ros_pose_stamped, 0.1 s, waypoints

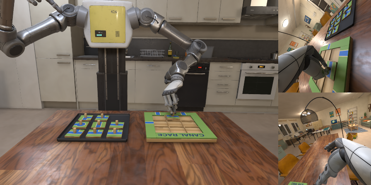R 594 -149 493, 22 75 -62, 98 -18 13, 104, tips 9 -10 133, 25 112 135, 7 113 135, -11 113 131. L 533 339 52, 36 17 -92, -70 70 -14, 0, tips 17 -40 134, 18 -63 136, 7 -49 68, -11 -46 61. Camera 1333 140 351, -97 5 -25, 5 100 1
right_pose: {position: {x: 0.5936, y: -0.1491, z: 0.4933}, orientation: {x: -0.675, y: -0.597, z: -0.368, w: 0.232}}
right_gripper: {position: 0.1037}
right_thumb: {thumb_x: 0.0088, thumb_y: -0.0099, thumb_z: 0.1331}
right_index: {index_x: 0.0249, index_y: 0.1122, index_z: 0.1349}
right_middle: {middle_x: 0.0065, middle_y: 0.1127, middle_z: 0.1353}
right_ring: {ring_x: -0.0114, ring_y: 0.1131, ring_z: 0.1314}
left_pose: {position: {x: 0.5328, y: 0.3385, z: 0.0524}, orientation: {x: -0.389, y: 0.899, z: 0.008, w: 0.203}}
left_gripper: {position: 0.0002}
left_thumb: {thumb_x: 0.0168, thumb_y: -0.0397, thumb_z: 0.1336}
left_index: {index_x: 0.0178, index_y: -0.0630, index_z: 0.1356}
left_middle: {middle_x: 0.0070, middle_y: -0.0491, middle_z: 0.0680}
left_ring: {ring_x: -0.0108, ring_y: -0.0462, ring_z: 0.0606}

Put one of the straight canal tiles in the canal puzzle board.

right_pose: {position: {x: 0.5937, y: -0.1484, z: 0.4933}, orientation: {x: -0.674, y: -0.597, z: -0.368, w: 0.232}}
left_pose: {position: {x: 0.5341, y: 0.3367, z: 0.0483}, orientation: {x: -0.384, y: 0.903, z: 0.039, w: 0.190}}
left_gripper: {position: 0.0022}
left_thumb: {thumb_x: 0.0168, thumb_y: -0.0379, thumb_z: 0.1337}
left_index: {index_x: 0.0177, index_y: -0.0637, index_z: 0.1351}
left_middle: {middle_x: 0.0069, middle_y: -0.0477, middle_z: 0.0689}
left_ring: {ring_x: -0.0108, ring_y: -0.0459, ring_z: 0.0605}
